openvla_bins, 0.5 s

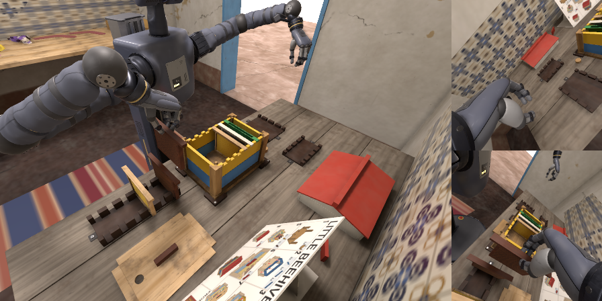R -168 -63 576, -5 74 67, 71 -45 54, 12, tips 15 33 124, 24 60 125, 6 60 125, -10 42 56, -22 41 51. L 331 -422 983, -4 74 67, -47 -60 64, 21, tips 15 -29 124, 23 -65 125, 7 -65 125, -10 -40 66, -21 -39 59. Base. Camera 635, 4 -74 -67

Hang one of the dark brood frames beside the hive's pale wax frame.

202 93 171 128 128 128 0 128 128 128 128 128 128 128 128 128 128 128 128 128 128 128 128 128 128 128 128 128 57 128 128 128 128 128 128 128 128 128 128 128 128 128 128 128 128 128 128
